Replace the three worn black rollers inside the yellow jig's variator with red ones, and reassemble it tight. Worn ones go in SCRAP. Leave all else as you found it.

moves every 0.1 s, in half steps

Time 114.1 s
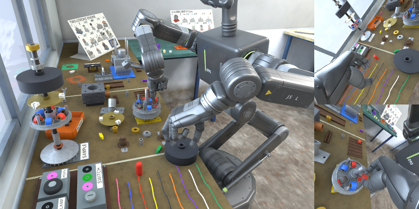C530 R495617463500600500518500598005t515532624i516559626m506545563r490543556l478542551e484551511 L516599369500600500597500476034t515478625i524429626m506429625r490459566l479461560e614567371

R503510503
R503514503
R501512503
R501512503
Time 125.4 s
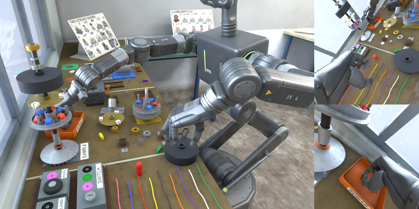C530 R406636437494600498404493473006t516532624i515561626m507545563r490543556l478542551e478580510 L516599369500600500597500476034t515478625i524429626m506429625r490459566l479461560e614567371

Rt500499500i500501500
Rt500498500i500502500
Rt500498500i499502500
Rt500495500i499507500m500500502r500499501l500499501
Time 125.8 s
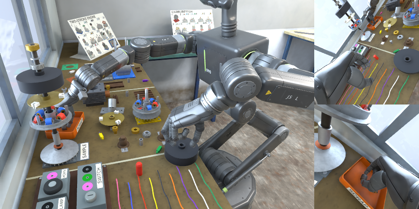C530 R406636437494600498404493473009t515530624i515564626m507545563r490543556l478542551e478580510 L516599369500600500597500476034t515478625i524429626m506429625r490459566l479461560e614567371

Rt500495500i500506499m500500504r500497503l500500503
Rt500497500i500504499m499500505r500498506l501498505
Ri500501499m500497505r500499504l500499503
Rm500498505r500500503l501498505
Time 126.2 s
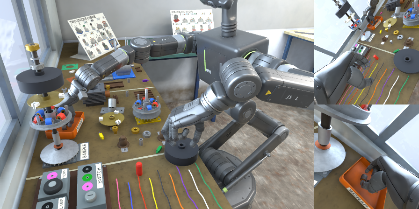C530 R406636437494600498404493473015t515526624i515569625m507543569r490540561l478540555e478580510 L516599369500600500597500476034t515478625i524429626m506429625r490459566l479461560e614567371

Ri500499500m500500505r500500502
R503492503r500500502l501499503
R503482503m499500502r500500502l500500502
R501464503m500500502r500500502
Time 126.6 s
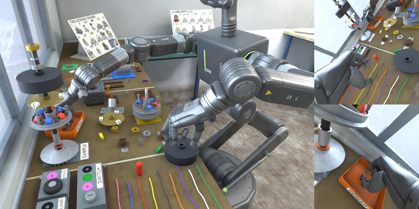C530 R406634437493600498404493473015t515526624i515568625m506543573r490540564l478539559e478579510 L516599369500600500597500476034t515478625i524429626m506429625r490459566l479461560e614567371

R501448503r500500502
R503424503r500500502
R504404506
R514404517500514500500
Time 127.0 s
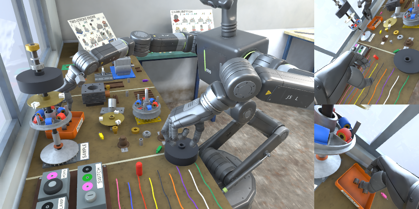C530 R406619437493600498404493474015t515526624i515568625m507543574r490540566l478539560e478573510 L516599369500600500597500476034t515478625i524429626m506429625r490459566l479461560e614567371

R531424535498532499500
R551454559499556497500
R566480579499576497500
R576496587499588497500
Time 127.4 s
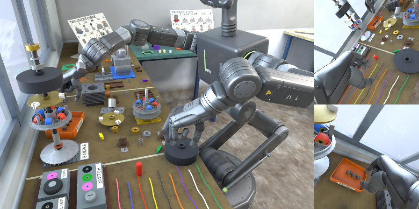C530 R416611448494600500401494514015t515526624i515568625m507543574r490540566l478539560e476562518 L516599369500600500597500476034t515478625i524429626m506429625r490459566l479461560e614567371

R579500590499592497500
R579502590500592496500
R579502590502592496500
R581502591500592496500e501480513
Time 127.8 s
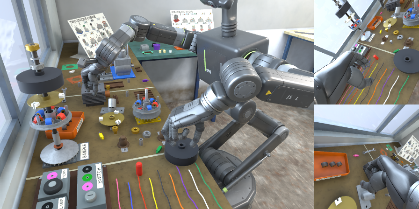C530 R432611466496600502427495569015t515526624i515568625m507543574r490540566l478539560e475558523 L516599369500600500597500476034t515478625i524429626m506429625r490459566l479461560e614567371

R581502591500592496500e507462514
R579500590500594496500e512446518
R581498591499594497500e511452526 Le498500499
R581502591499594497500e508456538
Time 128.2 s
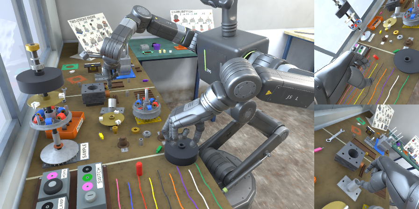C530 R447612483498600502481497598015t515526624i515568625m507543574r490540566l478539560e477549528 L516599369500600500597500476034t515478625i524429626m506429625r490459566l479461560e614567371

R580502593499594497500e500468556
R580502593499594497500e496478576
R580502593499592497500e494486591
R580500593497594497500
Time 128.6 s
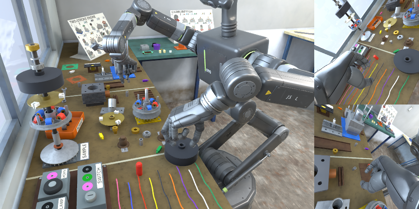C530 R462612501499600502541499591015t515526624i515568625m507543574r490540566l478539560e476543542 L516599369500600500597500476034t515478625i524429626m506429625r490459566l479461560e614568370

R581502591496594498500
R581502591498594499500
R581502589498594499500
R574514582496586498500e523532645
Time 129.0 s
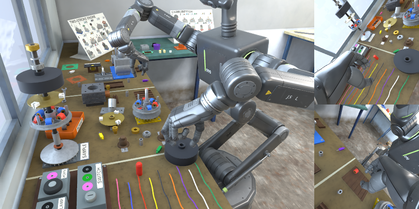C530 R478612518499600501587501550015t515526624i515568625m507543574r490540566l478539560e479542567 L516599369500600500597500476034t515478625i524429626m506429625r490459566l479461560e614568370

R563532571496574498500e519564634
R540552548499548497500e506574592
R520564524499524497500
R507558505
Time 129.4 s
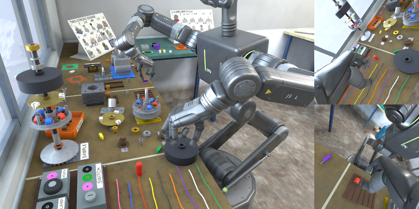C530 R485623526500600500597500523015t515526624i515568625m507543574r490540566l478539560e481554587 L516599369500600500597500476034t515478625i524429626m506429625r490459566l479461560e613567370

R502540501500502500500e491526501
R502520501e493520497
R501508503
hold
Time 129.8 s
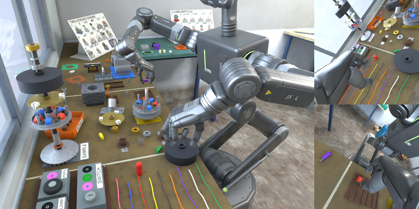C530 R485627526500600500597500523015t515526624i515568625m507543574r490540566l478539560e479558587 L516599369500600500597500476034t515478625i524429626m506429625r490459566l479461560e614567370

hold
hold
R502506501500494500500
R500514500500490500500
R500524500
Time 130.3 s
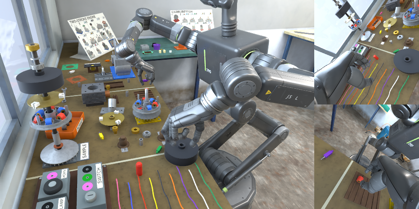C530 R485629525500600500596500527015t515526624i515568625m507543574r490540566l478539560e479558586 L516599369500600500597500476034t515478625i524429626m506429625r490459566l479461560e613567370

R499530502500496500500
R501530503
R501524503
R502516501e497520503
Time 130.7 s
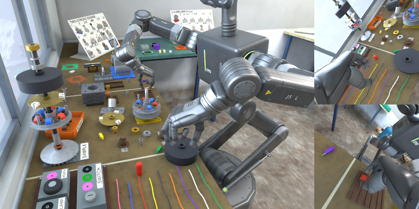C530 R485635526500600501596500528015t515526624i515568625m507543574r490540566l478539560e477560584 L516599369500600500597500476034t515478625i524429626m506429625r490459566l479461560e613567370

R501508503t500502500i500498500e497522503
R501504503t500504500i500496500
R501502503i500496500
R502502501t499504500i500495500
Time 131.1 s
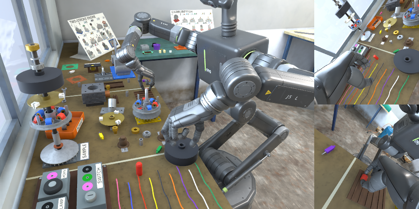C530 R485636526500600500596500528009t515530624i515564625m507543574r490540566l478539560e477563585 L516599369500600500597500476034t515478625i524429626m506429625r490459566l479461560e613567370

Rt499503500i500495500
Rt500503500i501495500
Rt500501500i500495500
Rt500503499i500497499
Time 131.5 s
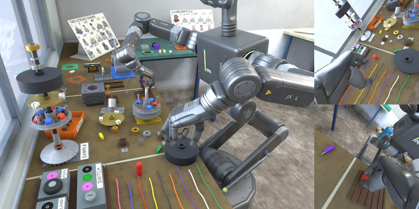C530 R485636526500600500596500528006t515531624i515561626m507543574r490540566l478539560e477563585 L516599369500600500597500476034t515478625i524429626m506429625r490459566l479461560e613567370

Rt501508498i501493498m500500497r500501498l501500498
Rt501512496i502490496r500500497
Rt501511497m500500497r500500497l501501497
R501496503t501511497i502489496m500500497r500500497
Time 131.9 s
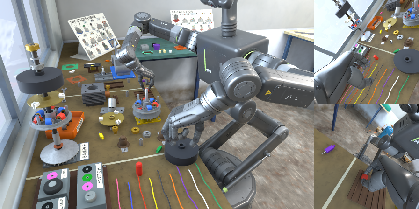C530 R485636525500600500596500528004t515533624i516560625m507544571r490540563l479540557e477563585 L516599369500600500597500476034t515478625i524429626m506429625r490459566l479461560e613567370

R501488503m500500497r500500497l501500498
R501476503m500500497r500500497l500500498
R502456501m500500497r500500497l500500498
R502434501
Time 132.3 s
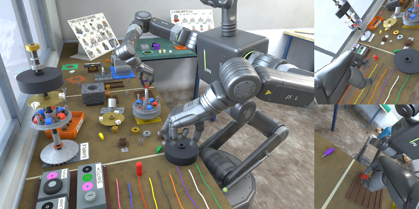C530 R485630526500600500596500528005t515533624i516560625m507544567r490540560l479540554e478562586 L516599369500600500597500476034t515478625i524429626m506429625r490459566l479461560e613567370

R500410500m500500497r500501497l500501498
R501398494500502500500
R499404467500510500500t502511497m500500497l500501498e504456480
R499422436500518500500e493456451
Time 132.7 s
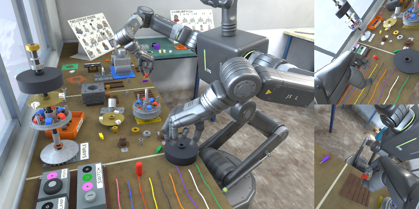C530 R484612522500600500597500524005t515533624i516560625m507544564r490541557l478541552e480555586 L516599369500600500597500476034t515478625i524429626m506429625r490459566l479461560e613567370

R498446408500526500500m500501498r500501499l500501498e483462428
R498464393500530500500e482468420
R497472386500532500500
R498474388498532499500r499501499
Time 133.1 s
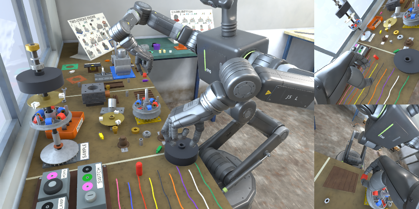C530 R484605500500600501600500504005t515533624i516560625m507545563r490542557l478542551e477548571 L516599369500600500597500476034t515478625i524429626m506429625r490459566l479461560e613567370

R498474388498532499500
R496472387498532499500
R497472386497532501500
R496474387497534501500
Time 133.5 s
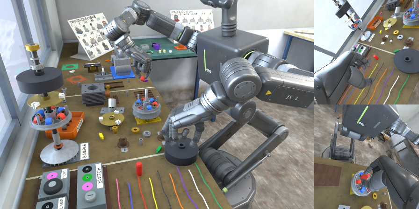C530 R483599477500600500598500483005t515533624i516560625m507545563r490542556l478542551e475546554 L516599369500600500597500476034t515478625i524429626m506429625r490459566l479461560e614567370

R497480390499536502500e509486419
R496492398499540502500e509490428
R497530425497550501500e502502466
R498566460497558501500e494510504
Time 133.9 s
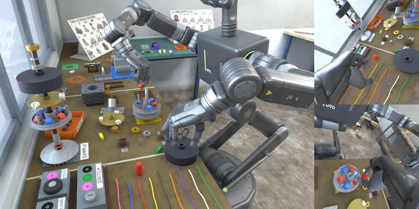C530 R483601459500600501589500454005t515533624i516560625m507545563r490542556l478542551e476544541 L516599369500600500597500476034t515478625i524429626m506429625r490459566l479461560e614567371

R498586490498550499500e491514520
R497578501497536501500e488520517
R501558503e492518509
R501536503
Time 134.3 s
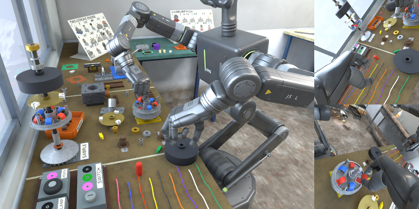C530 R482615458500600500577500437005t515533624i516560625m507545563r490542556l478542551e475547544 L516599369500600500597500476034t515478625i524429626m506429625r490459566l479461560e614567370

R500520504500502500500
hold
hold
R503498503
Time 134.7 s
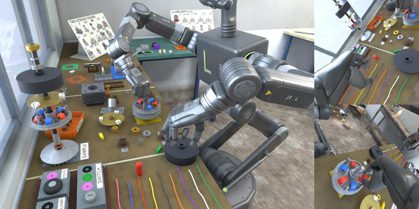C530 R482617458500600500577500436005t515533624i516560625m507545563r490542556l478542551e474548544 L516599369500600500597500476034t515478625i524429626m506429625r490459566l479461560e613568370

hold
R501502503
R499506502
R499512502
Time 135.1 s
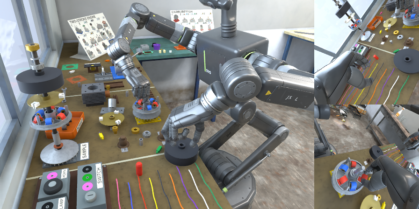C530 R482618458500600500577500436005t515533624i516560625m507545563r490542556l478542551e474548544 L516599369500600500597500476034t515478625i524429626m506429625r490459566l479461560e613568370

R499514502
R501514503
R501512503
R501510503
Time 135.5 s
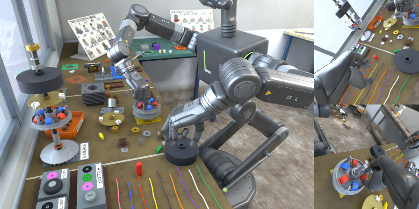C530 R482621458500600500577500436005t515533624i516560625m507545563r490542556l478542551e474550544 L516599369500600500597500476034t515478625i524429626m506429625r490459566l479461560e613568370

R501510503
R501508503
hold
hold
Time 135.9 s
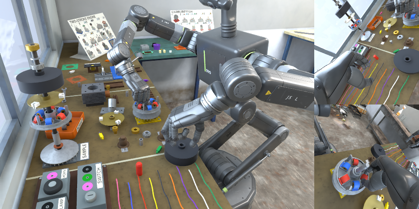C530 R482623458500600500577500436005t515532624i516560625m507545563r490542556l478542551e473550544 L516599369500600500597500476034t515478625i524429626m506429625r490459566l479461560e613568370

hold
R501500503t502509498i501492498
Rt500503499i500497499
Rt500499500i500501500
